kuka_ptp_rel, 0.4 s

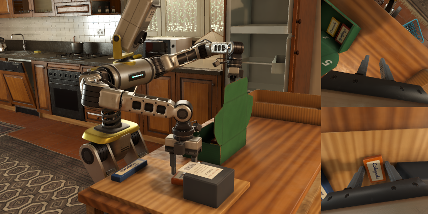R joints 95 45 -105 75 -83 80 -72, 533 -301 900, 0 0 -100, 98 19 0, 59. L joints 118 59 -107 98 -67 89 -118, 443 276 1038, 0 -17 -98, -42 89 -16, 31. Torso joints 387. Base. Camera 1086 -1204 1405, -56 79 -26, 82 57 -3

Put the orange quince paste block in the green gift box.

R: PTP_REL {A1 -0.61, A2 -0.15, A3 -0.11, A4 -0.30, A5 -0.16, A6 -0.52, A7 -0.08}
R: GRIP(50.9)
L: GRIP(31.2)
